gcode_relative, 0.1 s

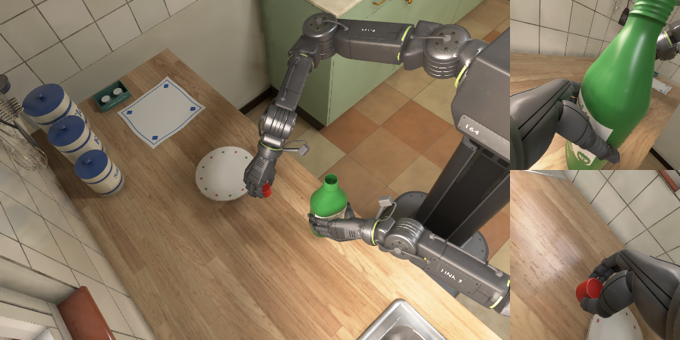R 544 -343 109, 0 0 -100, 98 18 0, 28, tips 13 19 104, 18 60 105, 3 61 105, -10 55 102, -23 57 92. L 467 -183 108, -29 -80 -53, -94 34 0, 81, tips 12 8 104, 17 -91 102, 3 -89 105, -10 -87 102, -23 -86 87. Camera 779 56 964, -25 -46 -85, -76 64 -12

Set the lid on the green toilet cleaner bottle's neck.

T1 G91 G1 X-1.5 Y2.5 Z15.4 A0.2 B0.0 C3.9 S13.8
T2 G91 G1 X0.0 Y0.0 Z0.0 A0.0 B0.0 C0.0 S71.1
